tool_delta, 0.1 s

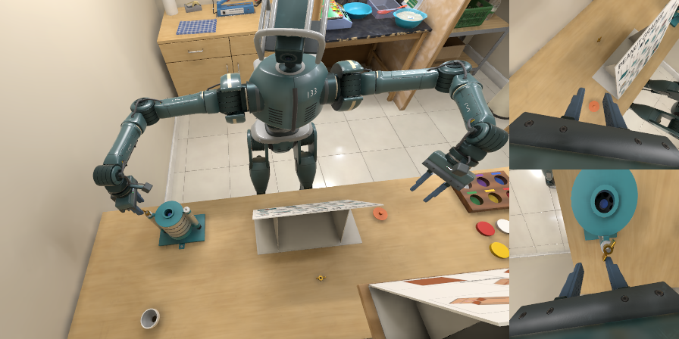R -461 775 380, -1 100 0, 22 1 -97, 40. L 463 664 347, -41 87 -26, -56 -1 83, 34. Base. Camera 983, -5 83 56, 100 6 0

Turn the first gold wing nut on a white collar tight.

R512488500500500486499 L500500500 B500500500
